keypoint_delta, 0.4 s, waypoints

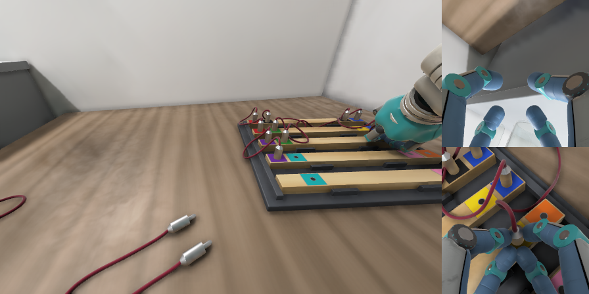R 353 155 302, 43 67 60, 25 56 -79, 8, tips 0 -13 120, 17 0 123, 0 8 118, -6 0 117. L -479 -14 272, -26 82 51, 21 56 -80, 34, tips 0 24 123, 24 0 123, 0 -24 123, -24 0 123. Base. Head -3 32. Camera 198, 0 52 85, 100 0 0

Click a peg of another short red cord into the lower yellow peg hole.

R497491495494488518505514480t500488503i508500500m500513505r485500505 L500500500501503496499498503t500500500i500500500m500500500r499500501 B500500500
